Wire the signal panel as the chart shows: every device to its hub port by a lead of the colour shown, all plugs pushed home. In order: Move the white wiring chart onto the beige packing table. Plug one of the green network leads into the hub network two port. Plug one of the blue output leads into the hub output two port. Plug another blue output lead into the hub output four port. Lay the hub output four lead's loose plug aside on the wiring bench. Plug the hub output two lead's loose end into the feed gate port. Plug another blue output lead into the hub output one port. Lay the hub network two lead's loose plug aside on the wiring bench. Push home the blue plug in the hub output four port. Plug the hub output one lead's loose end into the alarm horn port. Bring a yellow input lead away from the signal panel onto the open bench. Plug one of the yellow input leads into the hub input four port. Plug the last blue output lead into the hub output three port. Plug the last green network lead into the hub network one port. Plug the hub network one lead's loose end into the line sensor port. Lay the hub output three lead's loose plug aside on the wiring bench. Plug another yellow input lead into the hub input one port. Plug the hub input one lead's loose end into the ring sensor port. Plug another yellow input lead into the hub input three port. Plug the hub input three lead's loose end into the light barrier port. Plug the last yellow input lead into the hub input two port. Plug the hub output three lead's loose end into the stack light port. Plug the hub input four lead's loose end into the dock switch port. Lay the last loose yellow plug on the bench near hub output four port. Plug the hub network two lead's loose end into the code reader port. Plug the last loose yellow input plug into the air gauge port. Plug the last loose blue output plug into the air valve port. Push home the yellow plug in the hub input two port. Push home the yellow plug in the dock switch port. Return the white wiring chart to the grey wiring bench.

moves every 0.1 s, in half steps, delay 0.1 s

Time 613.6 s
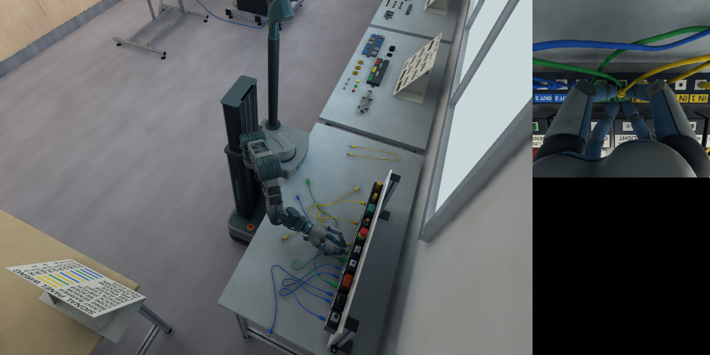C554 R576825393586532460550433555019t500478658i523500658m500515655r482500655e497747443

hold
hold
hold
hold
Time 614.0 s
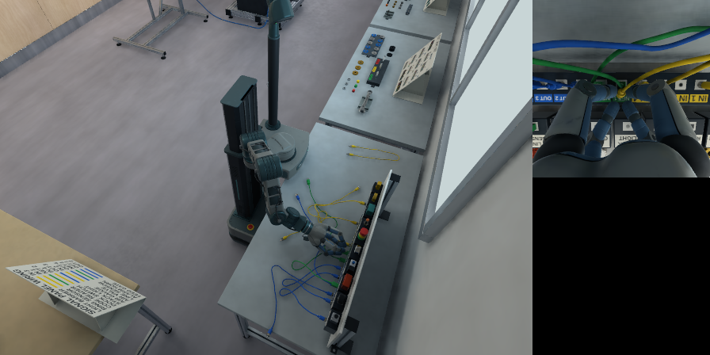C554 R576825393586532460550433555019t500478658i523500657m500515655r482500655e497747443

Ri500500501
hold
hold
hold
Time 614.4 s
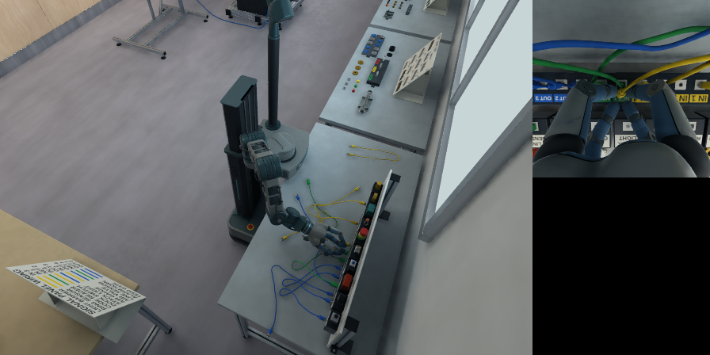C554 R576825393586532460550433555019t500478658i523500658m500515655r482500655e497747443

hold
hold
hold
Ri499500499
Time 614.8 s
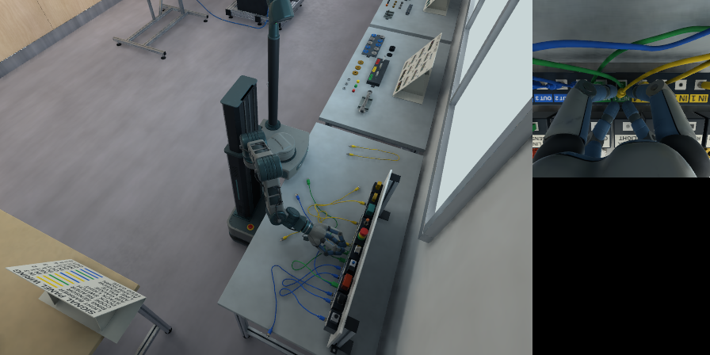C554 R576825393586532460550433555019t500478658i523500658m500515655r482500655e497747443

Rt500502499i496500498m500503501r498500501
Rt500505498i492500497m500498500r502500500
Rt500507497i490500496m500494498r506500498
hold
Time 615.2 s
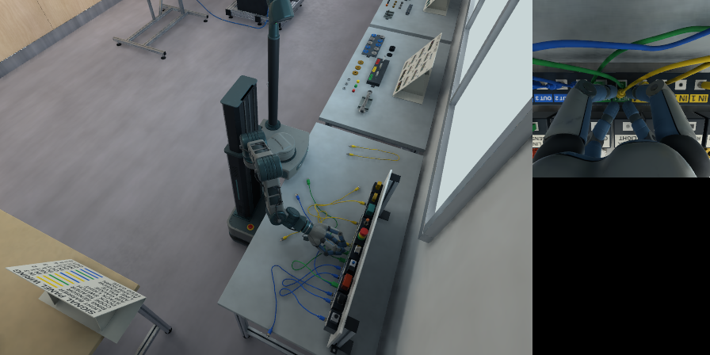C554 R576825393586532460550433555019t500478657i521500657m500516656r482500656e497747443

hold
hold
R499498502
R494490504
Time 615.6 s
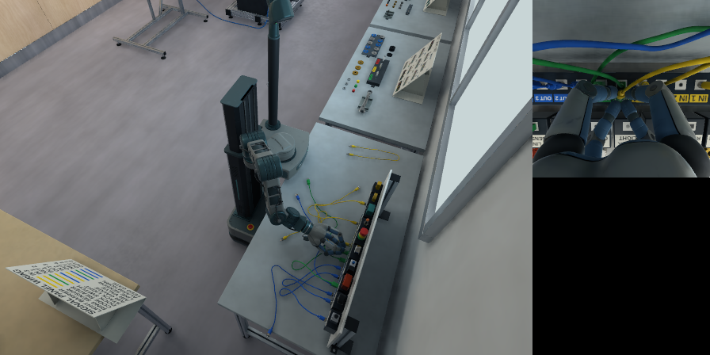C554 R576825393586532460550433555013t500480657i520500657m500511654r487500654e497747443

R490482511501498503500
R490474524504494511500
R496478540508488520500
R509492555509484527500
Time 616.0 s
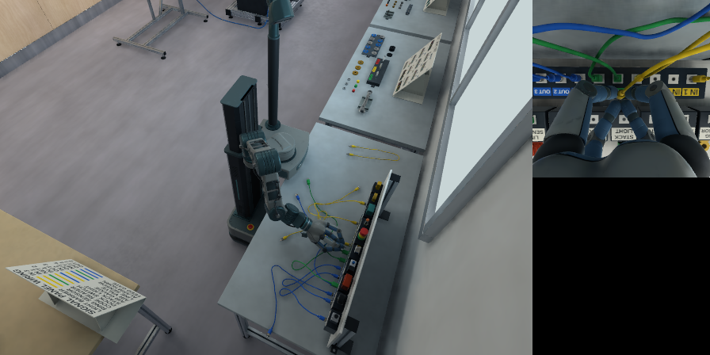C554 R574821397585537463552435555013t500480657i520500657m500511654r487500654e495742446

R522510560511482532500
R532524558511482532500
R537530547511484528500
R538530527508488520500
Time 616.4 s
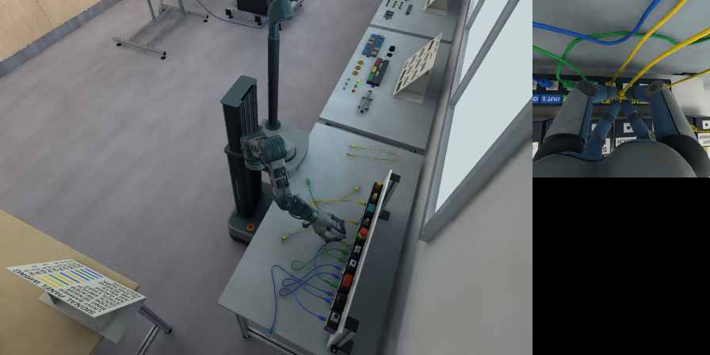C554 R579824409579557477558442557013t500480657i520500657m500511654r487500654e500731452

R529522510503494512500
R515512501502498505500
R504502502
R500500500
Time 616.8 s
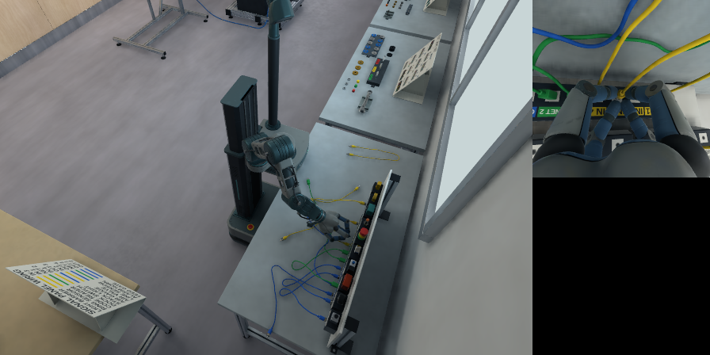C554 R584828412575563482560445558013t500480657i520500657m500511654r487500654e506730452

hold
Rt500508496i487500494m500495497r505500497
R503502499500506500500t500517491i474500485m500481488r519500488e503500508
R508502497498510499500t500527483i461500471m500469475r531500475e508500511
R510502498498508499500t500529482i459500468m500468473r532500474
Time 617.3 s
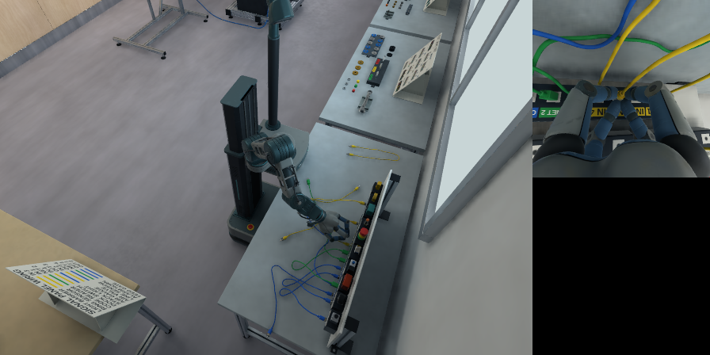C554 R584829411575563480561445556008t500481656i518500656m500508652r490500653e507730452

R508500497t500528482
hold
hold
hold
hold
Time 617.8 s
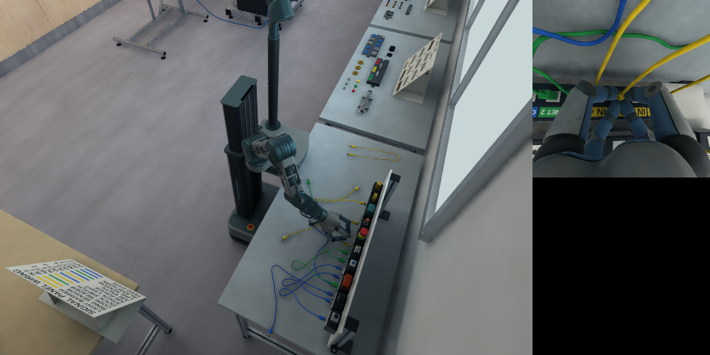C554 R585828411575563478563445555007t500481656i516500655m500507652r490500652e508730453

R504502497
R507504495
R509504495
R509500495
R512498495
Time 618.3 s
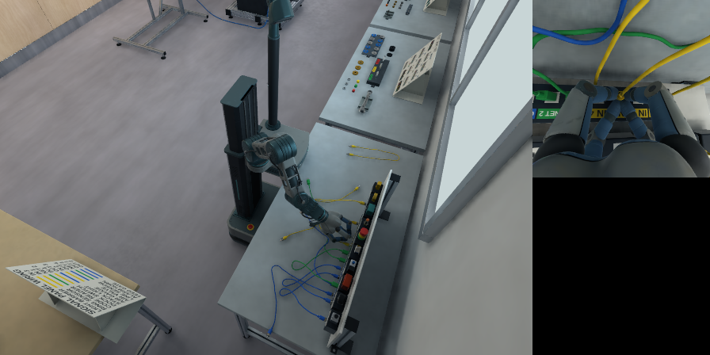C554 R586829410575563478563445555007t500481656i516500655m500507652r490500652e509731453

R515498496
R518496495
R522494495
R526496493
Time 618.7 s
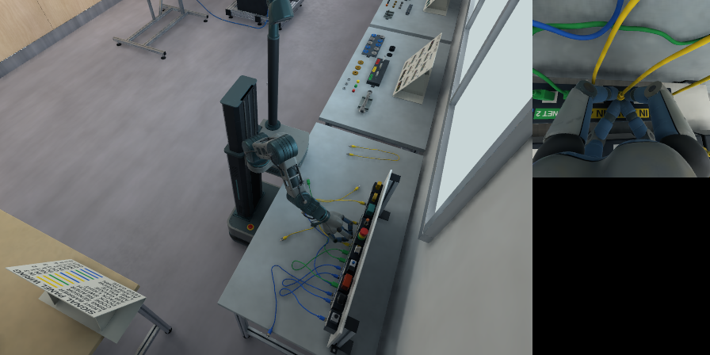C554 R588829410574563478563445555007t500481656i516500655m500507652r490500652e510730453

R528496493
R525496494
R521494497
hold
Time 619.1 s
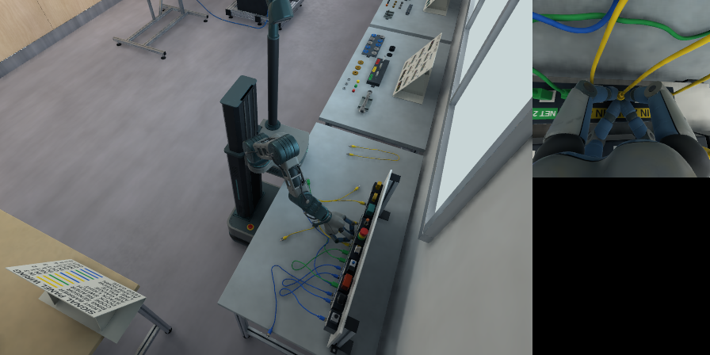C554 R589829409573564478564446554007t500481656i516500655m500507652r490500652e512730452

hold
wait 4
R520496496
hold
hold
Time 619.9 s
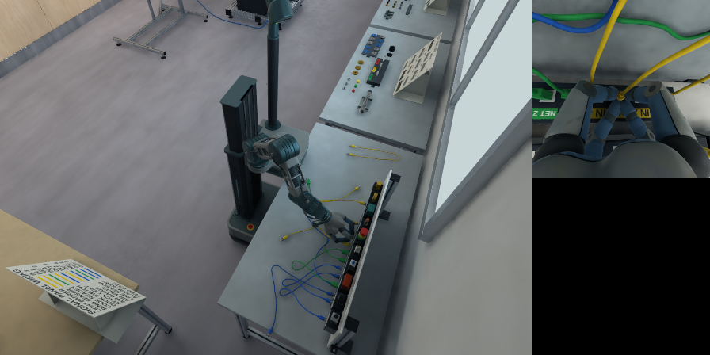C554 R589829409573564477564446554007t500481656i516500655m500507652r490500652e512730452

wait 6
R514496498t500526484i463500472m500473477r528500477
R507498499t500515492i478500486m500488490r514500490
R504500500t500500499i499500498m500509502r493500502
R502500501t500493502i509500502m500519506r484500505
Rt500493502i510500503
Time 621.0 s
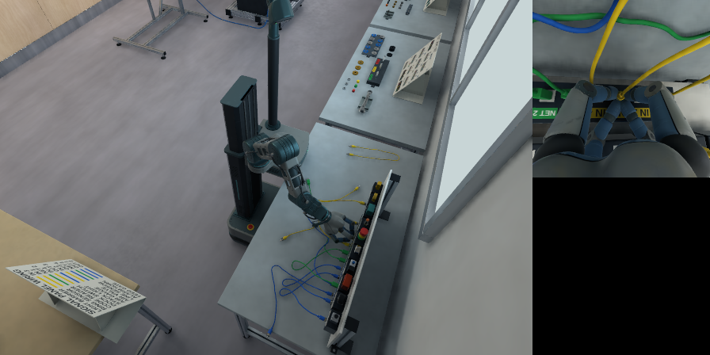C554 R589829410574563477563445555010t500480656i517500655m500509652r490500652e511730452

R502500501t500493502i510500503m500514505r483500507
R503498499i504500501m500514504r482500506
R501498498t500496501m500514505r481500507
R497498501t500497501i499500500m500514505r480500507
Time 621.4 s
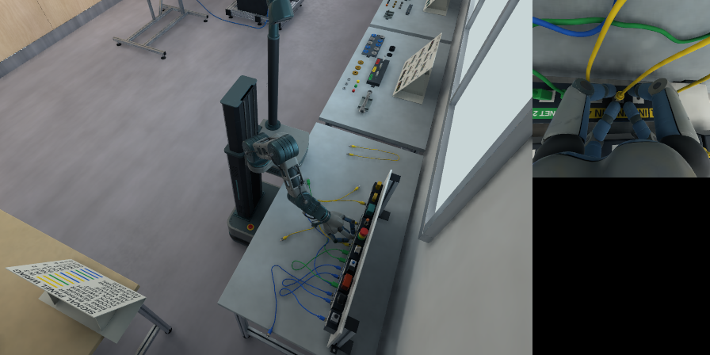C554 R588829410574563478563445555026t500474657i527500658m500519655r484500653e511730452

R492496503i499500500m500512505r480500507
R483492507m500510503r481500506
R475486510r483500505
R462476515m500496499
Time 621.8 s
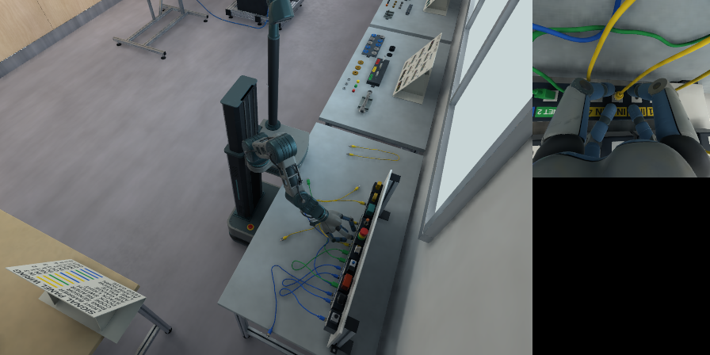C554 R586828411575563478563445555041t500472658i526500658m500532660r472500658e509729453

R450464525501498503500t500502500m500493498r502500500
R447446536501496503500t500502499m500493498r510500497
R450434547503492504500t500502499r512500496
R461426557503484508500m500498499r509500497
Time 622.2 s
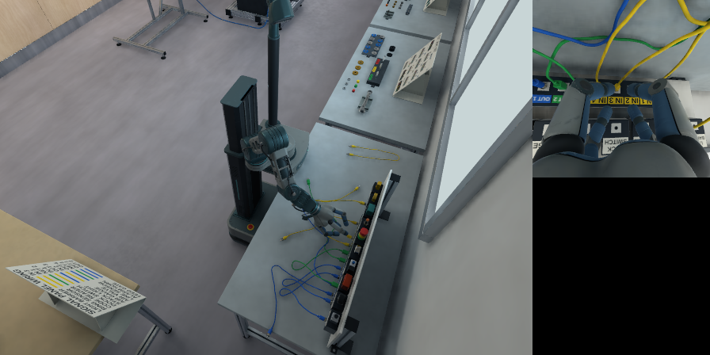C554 R576820416574564478563446556037t500473658i526500658m500528658r465500660e500723461

R474424563502476510500
R489428568503470512500
R500434569502466514500
R512442571502464514500
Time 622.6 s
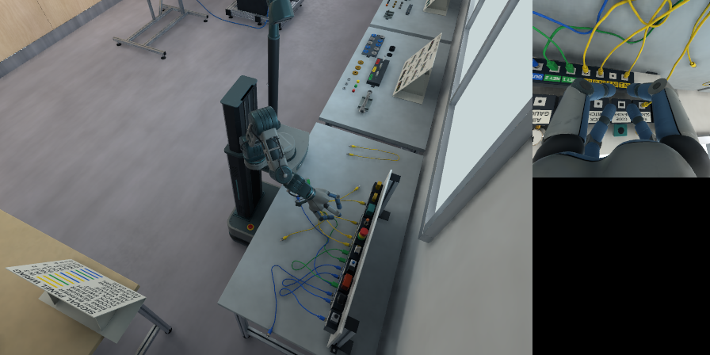C554 R570805430572569490557449564034t500474657i526500658m500527657r474500657e491713476

R521450575501464512500
R532464580501462507500
R542478583500462504500
R552496581500462504500
